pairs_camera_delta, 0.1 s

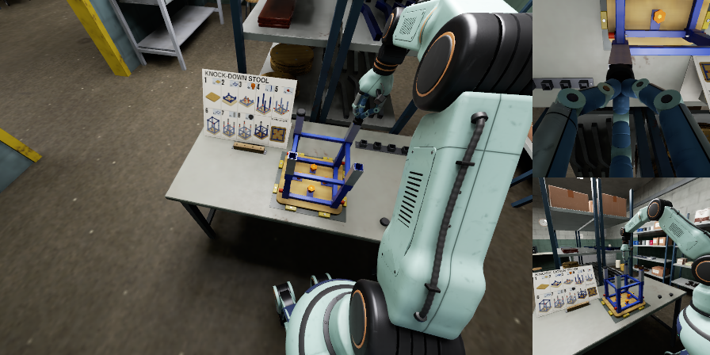R 329 -222 687, -1 55 83, -74 -57 37, 0, tips 0 -8 148, 7 4 148, -7 4 148. Base. Camera 783, 0 -55 -84

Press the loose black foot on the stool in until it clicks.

position x=+0 y=+0 z=+0 grip=-1 thumb thumb_x=+0 thumb_y=+5 thumb_z=-3 index index_x=-7 index_y=-5 index_z=-4 middle middle_x=+7 middle_y=-4 middle_z=-4 | base forward=+0 left=+0 turn_left=+0.0
